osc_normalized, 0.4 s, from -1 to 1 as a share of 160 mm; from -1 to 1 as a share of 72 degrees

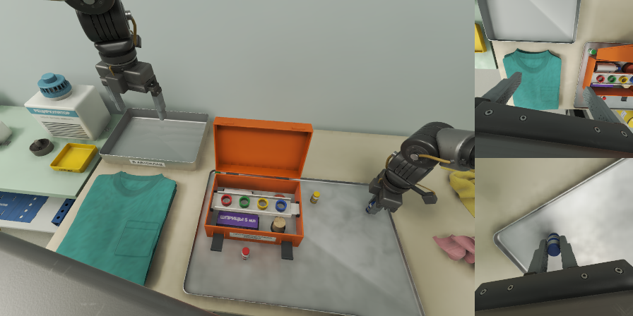R 584 -276 37, 0 -1 -100, -100 7 0, 21. L 494 395 321, 0 0 -100, 0 -100 0, 110. Base. Camera 124 23 690, 61 19 -77, 30 -95 0

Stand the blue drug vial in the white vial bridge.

[-0.012, 0.026, 0.181, 0.001, -0.002, 0.004, 0.67, 0.000, 0.000, 0.000, 0.000, 0.000, 0.000, -1.00, 0.000, 0.000, 0.000]
